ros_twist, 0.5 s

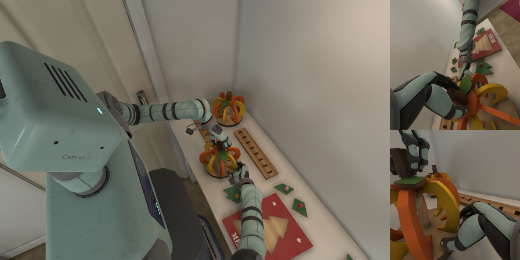R 387 131 30, -34 72 -61, 90 43 0, 27, tips 13 12 105, 12 67 105, 6 37 62. L 357 196 160, -1 1 -100, -60 80 1, 33, tips 13 -17 104, 20 -63 105, 5 -62 105. Base. Camera 132 -233 936, 17 57 -80, 91 -41 -10

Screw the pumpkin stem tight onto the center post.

right_twist: {linear: {x: 0.000, y: -0.001, z: 0.000}, angular: {x: 0.00, y: 0.00, z: 0.00}}
right_gripper: {position: 0.024}
right_thumb: {thumb_x: 0.003, thumb_y: 0.000, thumb_z: 0.002}
right_index: {index_x: 0.002, index_y: -0.002, index_z: 0.001}
right_middle: {middle_x: 0.000, middle_y: 0.000, middle_z: 0.000}
left_twist: {linear: {x: -0.001, y: -0.003, z: 0.002}, angular: {x: -0.01, y: -0.02, z: 1.99}}
left_gripper: {position: 0.021}
left_thumb: {thumb_x: 0.000, thumb_y: -0.013, thumb_z: 0.000}
left_index: {index_x: 0.000, index_y: 0.015, index_z: 0.000}
left_middle: {middle_x: 0.000, middle_y: 0.013, middle_z: 0.000}
cmd_vel: {linear: {x: 0.000, y: 0.000}, angular: {z: 0.000}}
